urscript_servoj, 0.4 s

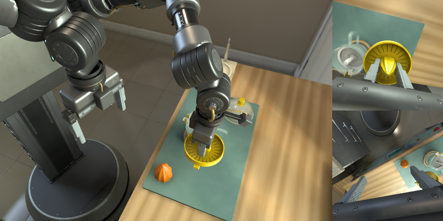R joints 150 -6 -133 99 -29 52 -159, 457 -5 307, 0 0 -100, 0 100 0, 110. L joints 115 11 -128 73 -65 32 -13, 629 180 150, 1 0 -100, 27 -96 0, 39. Torso joints 645. Base. Camera 803 -196 762, -42 51 -76, 77 63 0
servoj([2.6235, -0.1096, -2.3248, 1.7323, -0.4995, 0.9055, -2.7691]) # right
rq_move(0) # right
servoj([2.0011, 0.1883, -2.2334, 1.2706, -1.1315, 0.5639, -0.2282]) # left
rq_move(165) # left
set_torso([0.645])
set_base([0.000, 0.000, 0.0000])

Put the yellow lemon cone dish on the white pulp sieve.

servoj([2.6233, -0.1099, -2.3241, 1.7345, -0.4995, 0.9029, -2.7677]) # right
servoj([2.0678, 0.3338, -2.2275, 1.4718, -1.1317, 0.5081, -1.0170]) # left
rq_move(255) # left
set_base([0.000, 0.000, 0.0001])
